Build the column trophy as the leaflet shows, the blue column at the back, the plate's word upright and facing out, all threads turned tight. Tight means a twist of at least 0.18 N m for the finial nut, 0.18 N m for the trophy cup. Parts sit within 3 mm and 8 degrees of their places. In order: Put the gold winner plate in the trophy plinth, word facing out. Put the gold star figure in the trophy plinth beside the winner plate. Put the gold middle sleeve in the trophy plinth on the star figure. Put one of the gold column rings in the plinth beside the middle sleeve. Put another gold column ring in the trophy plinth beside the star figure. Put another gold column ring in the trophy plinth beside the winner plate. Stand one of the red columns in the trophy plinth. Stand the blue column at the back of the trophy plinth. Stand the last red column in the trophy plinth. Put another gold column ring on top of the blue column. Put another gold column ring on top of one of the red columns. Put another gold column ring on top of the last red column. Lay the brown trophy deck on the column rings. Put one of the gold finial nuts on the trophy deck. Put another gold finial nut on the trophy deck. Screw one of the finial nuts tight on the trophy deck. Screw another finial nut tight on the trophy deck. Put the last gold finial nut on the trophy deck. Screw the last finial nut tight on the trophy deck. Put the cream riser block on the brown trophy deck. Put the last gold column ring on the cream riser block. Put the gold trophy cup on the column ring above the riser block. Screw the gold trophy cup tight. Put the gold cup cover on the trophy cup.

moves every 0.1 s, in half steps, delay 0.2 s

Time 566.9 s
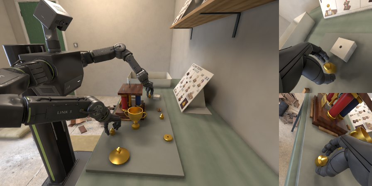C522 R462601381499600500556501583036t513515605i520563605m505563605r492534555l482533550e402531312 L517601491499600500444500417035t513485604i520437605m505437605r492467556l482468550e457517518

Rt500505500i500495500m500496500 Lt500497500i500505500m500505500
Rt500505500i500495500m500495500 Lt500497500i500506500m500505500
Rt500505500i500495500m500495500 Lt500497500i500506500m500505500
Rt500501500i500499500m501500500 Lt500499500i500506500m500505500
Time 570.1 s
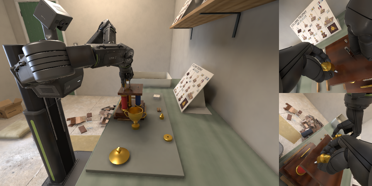C522 R474555423499600500493500600019t513524604i520555605m505555605r491536547l482535542e438512338 L477555451499600500403500476018t513478604i520448605m506447605r492466548l482466543e437477512

R496508499502500499500 L494508500499500496500
R496516499504500501500 L494518500498502494500
R496518499 L494520500
R498516499 L496518499499500496500
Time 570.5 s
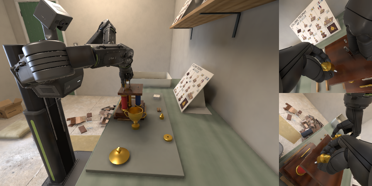C522 R474556423499600500493500600019t513524604i520555605m505555605r491536547l482535542e438512338 L476556451500600500403500476018t513478604i520448605m506447605r492466548l482466543e437478512

R498514499502500499500 L496514499
R498512499 L496512501
R496512501 L498512501
R496510501 L498510501
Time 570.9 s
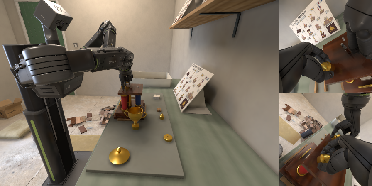C522 R474559423499600502493498600019t513524604i520555605m505555605r491536547l482535542e437514337 L476559451502600500403502476018t513478604i520448605m506447605r492466548l482466543e438478511

L498508501
R498504501t503517495i498489497
hold
hold
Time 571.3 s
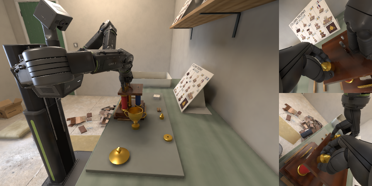C522 R473560423499600502493498600019t513524604i520555605m505555605r491536547l482535542e437515337 L476560451502600500403502476018t513478604i520448605m506447605r492466548l482466543e439479510

hold
R497498503498500499500 L496500501501500502500
R497498503495500497500 L496500501499500504500
hold
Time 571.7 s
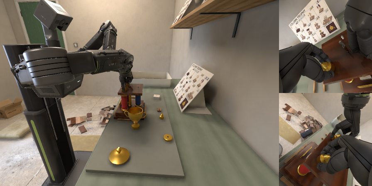C522 R474561423499600502493498600019t513524604i520554606m505555605r491536547l482535542e437515337 L476561451502600500403502476018t513478604i520448605m506447605r492466548l482466543e439479510

R497498503496508499500 L496500501499508504500
R497500503498546501500e481466493 L496498501501546502500e493512543
R498500501498590501500 L496498501500590500500
R498498501499622498500t502519494 L494498502500624500500
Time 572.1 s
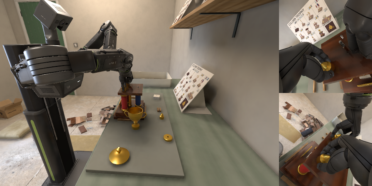C522 R474561423500600500495500600019t513523605i520554606m505554605r491536547l482535542e438514337 L476561451500600499403500478018t513478604i520447606m506447605r492466548l482466543e440479511

R496498501501636498500 L494500502499638498500e488578630
R496498501503638497500 L494500502499640498500
R496498501504638499500 L496500501497640497500t502484495m499510495r500499499l500499499e494594599
R496498501504640499500 L498498501497642497500e510618582
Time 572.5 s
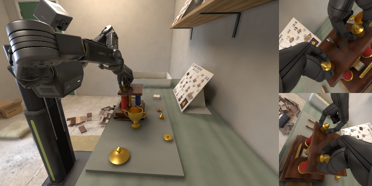C522 R474561423500600498553502585019t513523605i520554606m505554605r491536547l482535542e432502337 L476561451499600501407498538018t514477604i520446606m506446606r492466548l482466543e438485525

R496498501501644498500 L499498502495644497500
R499498502501648496500e531440620 L499498502496646499500
R499498502499650496500e523428651 L499498502496650499500
R498498501499654496500e504420678 L497498503496652501500
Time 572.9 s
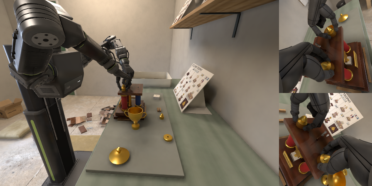C522 R473561423498600500596502526019t512524604i520554606m505555605r491536547l482535542e431489347 L476561451500600502458498591018t515477604i520446606m505446605r492465547l482465542e438501539

R496498501498654499500e493430683 L496498501494656502500e568560438
R496498501497632497500t501509498i499495499m500496499e486450658 L496498501494632502500t500492498i499506498m500505498r500499500
R496498501498588499500t499500500i500499500m500501500 L496498501495588504500t500501500i500501500m500501500r500500499
R496498501498544499500t500499500i500501500 Li500499500m500499500r500501500
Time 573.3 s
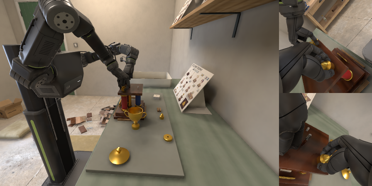C522 R474561423499600501586501449019t513523605i520554606m505554605r491536547l482535542e433478370 L476561451501600502535498594018t515476604i520446606m505446605r492465547l482465542e447514536

Rt501499500i500502500m500502500 Lt500502500i500499500r500501500
R496500501498480501500t501498500i500502500m500502500 L496500499500480500500t500502500i500499499m500499499
R496500501500432500500t501498500i500503500m500502500 L498500501502432499500t500503500i500498500m500498500e469482540
R496500501500388500500t500496500i500506500m500505500r500500502l500499503e497516393 L498500501502388499500t499505500i500494500m500495500r500500503l500502502
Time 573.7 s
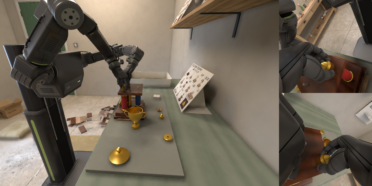C522 R474561423500600500569500428023t512521605i521556606m505557605r491536547l482535542e431475382 L476561451500600499559501581022t515478604i520443606m505443605r492466547l482465542e451517530

R496498499500360500500m500504500r500499503l500499502 L498498499500360500500t499503500i500496500m501495500r500501503l500502504
R495498497500350500500i499502500m500502500r500498506l501498505 L497496497498352501500t498502500r500501506e434424545
R497498497500350500500i499500499r500499503l500499502 L495494495496352499500m500499500l501501505
R497498497502352499500l501498503 L495494495496356499500m500501500
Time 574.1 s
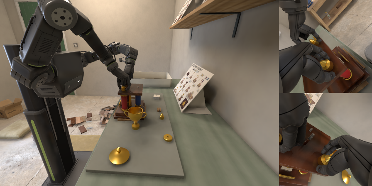C522 R474561424499600500597500475032t512518605i520562606m505562605r491535549l481534545e431476371 L476562452500600502507498600031t514482604i520439606m505438605r492466550l482467545e445513537

R495500497502356499500r500500502l501499502 L493496498496358499500r500500502e477422475
R497498497504358499500l501500503 L495496497496360499500l500500501
R501498498503362497500l500500501 L499494498497360497500r500500501l500500501
R504496499505364496500r500500502l500500501 L501494498496362495500r500500501
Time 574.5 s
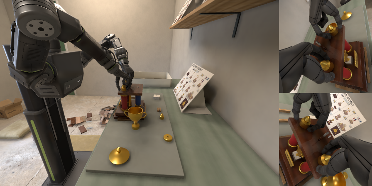C522 R473561423498600498587503550032t512517605i520561605m505561605r491534553l482532548e429484350 L475562451498600502436498577031t513483604i520439606m505439605r492467554l482467549e438498538

R504498499506362498500 L501494498498360494500e526434385
R501498498504354501500 L501496496501354496500e517418352
R498498499505348503500 L499498496501350498500e492396315
R496496501505344503500t500502500m500499500 L498496499503346497500i500503499m500501500e472398300
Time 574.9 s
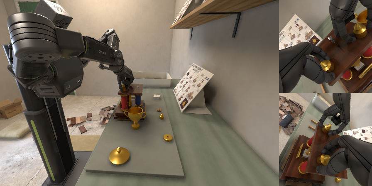C522 R474561423500600497532503595032t512517605i520561605m505561605r491534555l482532550e432499339 L475561451498600499401498514031t513483604i520439606m505439605r492467555l482468550e440491527

R495496504507374504500t500506500i500494500m500493500 L499496502503376497500t500494500i500506499m500506500e466422333
R495496505507420502500i500490500m500490500 L499494502503420495500t500489500i500506500m500510500
Rt500506500m500495500 Lm500505500
R497498503501488502500t500505500i500501500m500501500 L497496503501488498500t500502500i500504500m500499499
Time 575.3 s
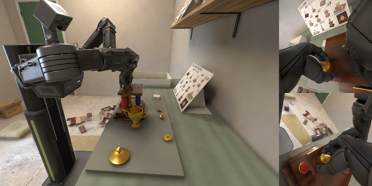C522 R474561422501600499459502591025t512521605i520558605m505558605r491534555l482532550e441514343 L476561451499600499417498444025t513480604i520443605m505442605r492467555l482467550e439476501

R496498501500530500500t501506498i500499499m500498499 L497498503502530499500t500498499i499501500m500503499
R498500501498578501500t501513496i499496498m500494497r500500498l500501498 L498498501500578500500t501491498i499504499m500507498r499499499l500500499
R497498503500620500500t501511497i499494499m500493498l501500498e443452445 L496498501500620500500t501485496i499506498m499508498r500500497l500500498e503528622
R497498503500642500500t502511497i499493499m500493498r500500498l501500498 L496498501499642498500t501484496i499506498l501500498e506554656
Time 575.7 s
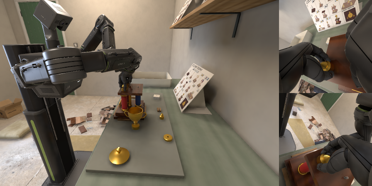C522 R474561423500600500456500590021t512523605i520556605m505556606r491534555l482532550e443515345 L476561451500600500419500442021t513478604i520445606m506444605r492467555l482467550e437473495

R497496503504646499500t502513496i499493498r500500498l501500498 L496498501499646498500t501483495i499507498m500508497r500500498l501500498e510580670
R497496503504642499500t502515495i499492498m500492497r500500498 L497498503499642498500t501483494i499508497m500509496r500500498l501500498e506600664
R496496501505634496500t502518494r500500498l500500498e449372541 L499498502498636499500t500483494r500500498l500500498
R496496501504630499500r500500498l500500498e475412546 L499498502498632499500m500510496r500500498l500500498e495596616
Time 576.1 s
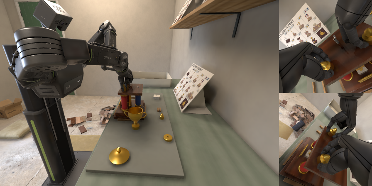C522 R474561423500600498527502596019t512523604i520554605m505554605r492534552l483533547e435506338 L475561451499600500400499509018t513476604i520445605m505445605r492467552l483467547e437479515

R496496501503630497500r500500498e499446550 L499498502497632497500r500500498l500500498e501602595
R498496501503636497500t504518495m500492497r500500498l500501498 L500498500497636497500e517620576
R498496501501644496500 L501498502495640497500t500484495r500499498l500499499
R499496502501650496500e529444627 L501498502496646499500
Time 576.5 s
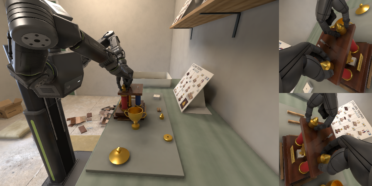C522 R473561423498600499582502557019t511524604i520554605m505555605r492534550l482533545e429490343 L475561451499600502431498572018t513476604i521445605m505445605r492467550l482467545e437493534

R499496502499654496500t504516495i498491497m499490496r500501499l500501499e520436654 L501498502496652501500
R499496502497656497500e510438670 L498496501494656502500
R499496502497654497500e501450670 L498496499495656504500t499484495i498509498r499499499l500499499e569552429
R497496503497620497500 L498496499495622504500
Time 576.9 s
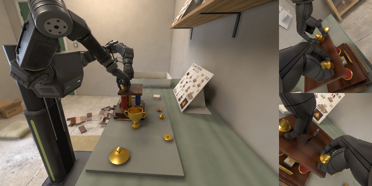C522 R473561423499600501598502482019t512524604i520555605m505555605r492534548l482534543e432482359 L476561451501600503500497600018t514476604i521445605m505445605r492466548l482466544e442510539

R496496501498574499500t503518494m500493497r500501499 L497496497495576504500
R496496501 L495496497497536503500
R496496501498514501500
hold
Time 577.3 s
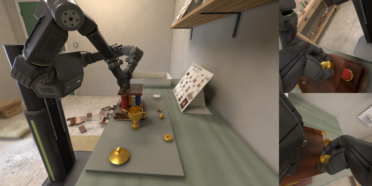C522 R474561423500600501571500429019t512523604i520554605m504554605r492535548l482535543e433476380 L476561451501600499557500582018t514475604i520445605m505445605r491465547l482465543e451517531

hold
R496496501500500500500t503515496i499493498 L498498499t498486496i499508498m500508497r500499500
R496496501500498500500t501506499i500497499m500497499 Lt499494498i499503499m500503499
Rt500499500i499500500m500500499 L498498499502498499500t501500500i500499500m500499500r500501500
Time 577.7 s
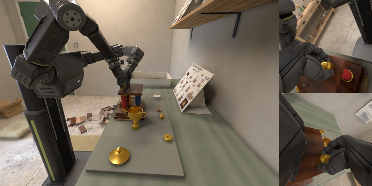C522 R474561423500600500568500427019t512524604i520555605m504555605r492535547l482535543e433476382 L476561451500600499560501580018t513476604i520445605m505445605r491465547l482465543e451517530

R498496499500490500500t500499500i500501500m500501500 L498496499502490499500t500501500i500498500m500499500r500501500
R498496499500452500500t500498500i500501500m500501500e490496465 L498498499502452499500t500501500i500498500m500498500e478486527
R498498499500408500500t500498500i500502500m500501500 L498498499500408500500t500502500i500498500m500498500
R498498499500372500500t500495500i500504500m500504500e480506391 L498498499500372500500t500504500i500496500m500496500e441456564
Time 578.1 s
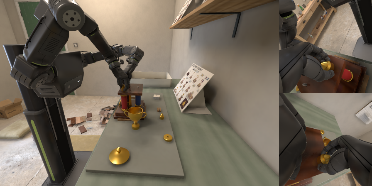C522 R474561423500600500570500429023t511522604i520557605m504557605r492535547l482535543e433476382 L476561451500600500558500581022t514478605i520443605m505443606r492465547l482465543e451517530

R495500497500354500500t501495500r500499504l500498502 L496496499498354501500i500496500r500500502l500501503
R495500497500350500500t501497500m501503500r500499503l500499504 L497496497498352499500t499503500r500501505e437414534
R495500497502352499500i500501500r500499506l500499503 L497496497496354499500r500500504l501502503
R497500497502354499500e489574364 L495496495496358499500i499500500r500500502l500501504e464408483
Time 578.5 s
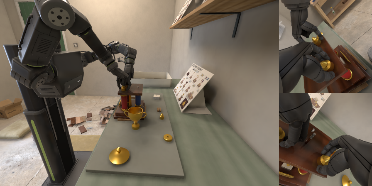C522 R474561424499600499599501485031t512517605i520560605m504560606r492535549l482533544e430476368 L476561451500600502497498600029t513481605i520439605m505439606r492466549l482466545e444511538

R497498497502356499500r500500504l500500501e495588379 L495496497496358499500r500500502l500500503e486426464
R499498498503358497500t500501500l500500501e515622388 L497496497497358497500
R501498498503360497500r500500501l500500501e528644407 L499494498497360497500r500500502l501500501
R503498497506360498500l500500501 L501494498498358494500r500500502
